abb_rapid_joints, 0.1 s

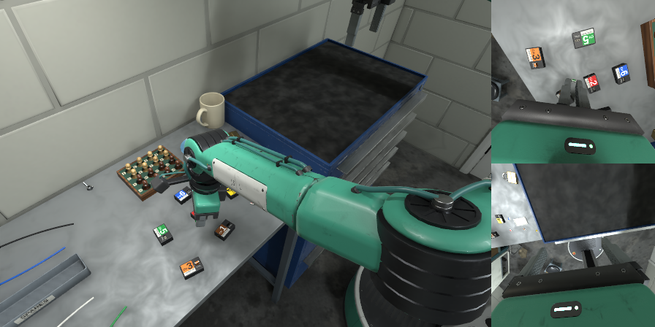R joints 101 1 -76 75 -83 106 -103, 568 108 1243, 0 0 -100, 0 -100 0, 110. L joints 102 70 -122 79 89 -67 67, 592 637 960, 8 14 -99, 84 -54 -1, 10. Torso joints 708. Camera 260 849 1545, 47 -51 -72, -72 -70 3
T_ROB_R: MoveAbsJ [100.8,0.7,-76.1,75.1,-82.9,106.1,-103.3], vmax, fine, tool0;
T_ROB_R: g_MoveTo 110.0;
T_ROB_L: MoveAbsJ [101.8,70.1,-121.7,78.7,88.7,-66.9,66.8], vmax, fine, tool0;
T_ROB_L: g_MoveTo 10.3;
Set_torso [708.1];

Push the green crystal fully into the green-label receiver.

T_ROB_R: MoveAbsJ [100.8,0.7,-76.1,75.1,-83.0,106.1,-103.4], vmax, fine, tool0;
T_ROB_L: MoveAbsJ [101.3,67.8,-123.6,77.9,75.0,-65.0,86.3], vmax, fine, tool0;
T_ROB_L: g_MoveTo 9.4;
